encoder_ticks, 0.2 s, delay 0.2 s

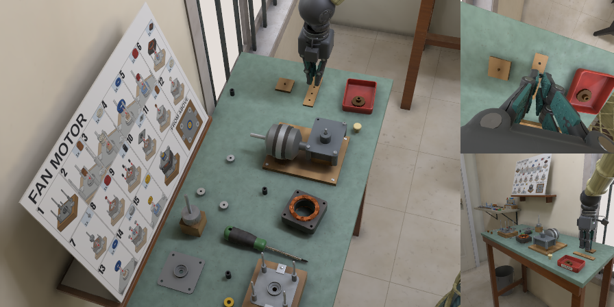R joints 114 45 38 102 -78 -54 -44, 732 -318 63, 0 0 -100, -100 0 0, 8. Torso joints 717. Camera 446 786 1278, 27 -53 -80, -93 -34 -9
3340,2561,2485,3212,1156,1436,1542,8,717

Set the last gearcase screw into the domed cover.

3382,2502,2515,3286,1167,1417,1657,5,719
